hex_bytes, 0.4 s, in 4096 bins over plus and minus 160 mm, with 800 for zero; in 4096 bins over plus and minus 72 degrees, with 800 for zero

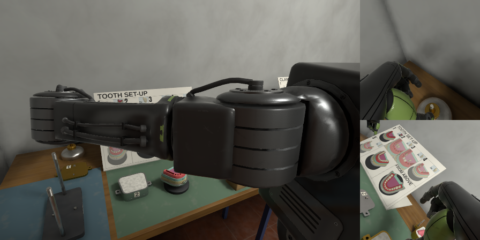R 264 330 678, -41 86 30, -77 -50 40, 48, tips 15 4 124, 15 90 125, 6 44 75, -10 41 66, -22 40 59. L -446 390 662, -3 90 44, 100 4 -2, 33, tips 15 -14 125, 15 -80 126, 6 -44 74, -10 -41 66, -22 -39 59. Base. Camera 482, 2 41 91, 100 -4 0

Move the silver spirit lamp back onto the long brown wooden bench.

8048007FD8008008007E48008008008008008008008008008008008008008008005F67D659996D796826A8F800800800800800800800800800800800800800800800800800800
